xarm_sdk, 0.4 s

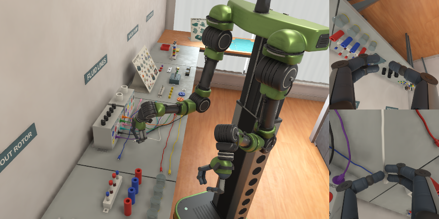R 514 -191 944, 9 9 -99, -32 95 6, 2, tips 0 -8 125, 12 10 130, -12 12 131. L 398 337 1088, 47 -6 -88, -16 97 -15, 17, tips 0 18 129, 12 -16 130, -12 -16 130. Base. Camera 865 930 1895, -35 -77 -53, -93 37 7
right.set_servo_cartesian([513.8, -190.9, 944.0, 176.6, 6.9, -161.7])
right.set_gripper_position(11)
right.move_thumb(0.0, -7.7, 125.4)
right.move_index(11.5, 9.7, 130.2)
right.move_middle(-11.5, 12.3, 130.5)
left.set_servo_cartesian([398.4, 337.5, 1087.9, -170.1, 26.6, -166.0])
left.set_gripper_position(116)
left.move_thumb(0.0, 17.9, 129.3)
left.move_index(11.5, -16.5, 130.1)
left.move_middle(-11.5, -16.5, 130.1)
base.move(0.0, 0.0, 0.0)

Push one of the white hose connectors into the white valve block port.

right.set_servo_cartesian([517.5, -292.5, 951.5, 173.2, 5.7, -195.4])
right.set_gripper_position(0)
right.move_thumb(0.0, 10.4, 111.1)
right.move_index(11.5, -7.4, 119.0)
right.move_middle(-11.5, -6.9, 118.5)
left.set_servo_cartesian([398.3, 337.4, 1088.0, -170.2, 26.6, -166.0])
left.set_gripper_position(119)
left.move_thumb(0.0, 17.9, 129.1)
left.move_index(11.5, -16.8, 130.3)
left.move_middle(-11.5, -16.8, 130.3)
base.move(-0.1, 0.1, 0.0)
